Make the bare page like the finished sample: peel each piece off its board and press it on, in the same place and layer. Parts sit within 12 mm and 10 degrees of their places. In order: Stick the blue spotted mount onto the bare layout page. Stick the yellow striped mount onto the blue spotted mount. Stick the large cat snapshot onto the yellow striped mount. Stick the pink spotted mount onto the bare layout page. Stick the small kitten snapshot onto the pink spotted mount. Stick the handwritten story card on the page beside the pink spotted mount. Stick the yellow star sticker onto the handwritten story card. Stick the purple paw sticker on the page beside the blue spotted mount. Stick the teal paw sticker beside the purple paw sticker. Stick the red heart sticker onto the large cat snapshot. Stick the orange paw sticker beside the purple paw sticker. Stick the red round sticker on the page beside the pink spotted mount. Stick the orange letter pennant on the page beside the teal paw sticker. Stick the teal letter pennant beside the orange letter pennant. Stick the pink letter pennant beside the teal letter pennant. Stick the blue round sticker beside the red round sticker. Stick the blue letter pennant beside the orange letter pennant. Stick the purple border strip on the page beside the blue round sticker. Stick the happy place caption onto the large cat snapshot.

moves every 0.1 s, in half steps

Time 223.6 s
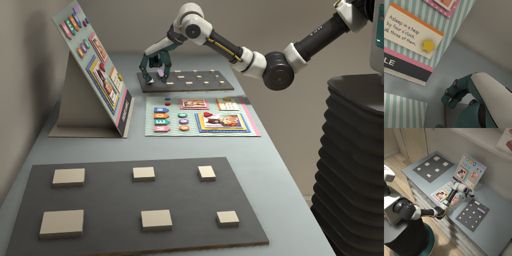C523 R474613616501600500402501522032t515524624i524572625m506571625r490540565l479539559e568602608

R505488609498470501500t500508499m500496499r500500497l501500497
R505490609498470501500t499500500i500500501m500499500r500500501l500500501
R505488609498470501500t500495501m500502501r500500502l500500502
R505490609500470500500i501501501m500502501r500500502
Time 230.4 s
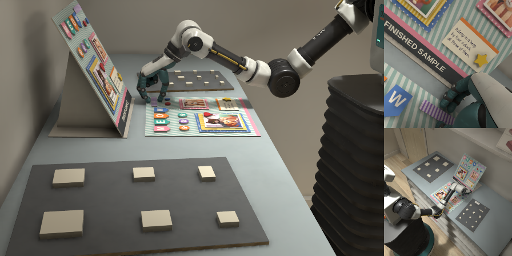C523 R474624597500600500400500491020t515528624i524563625m507564625r490543556l478542551e571606602

R504490499
R508484501500500497500t501497500
R516484500501500494500t500501500i500502500m500502500r500498502l500499502
R523488500501500492500m500502500r500499504l500499503
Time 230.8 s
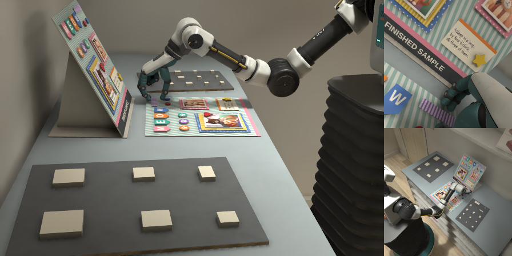C523 R475622597502600500400502491027t516525624i524567625m507566625r490543556l478542551e571605602

R523496500499500493500r500498507l501498506
R518500501501500494500l501499504
R512508498r500500504
R506512498r500500502l500500502
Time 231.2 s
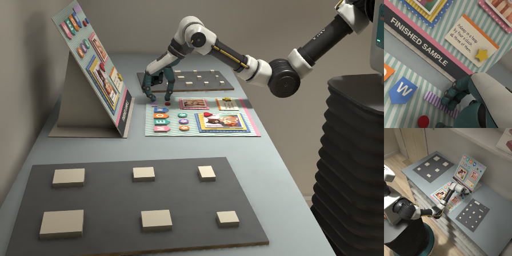C523 R479623597506600501401506492027t515526624i524568625m507567625r490541563l478540556e572606602

Rr500500502
R504508499m499501500l500500502
Rr500499501
Rr500499501
R504506499l501499501
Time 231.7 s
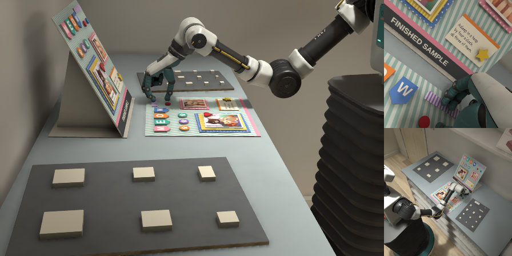C523 R478623597505600501400505492026t515526624i524567625m506567625r490540565l478540559e572606603

R504492499m500501501
R502476503t500495500i500506501m500506501
R495458522500498500500i500506500
R487448548500496503500i500504500m500503500
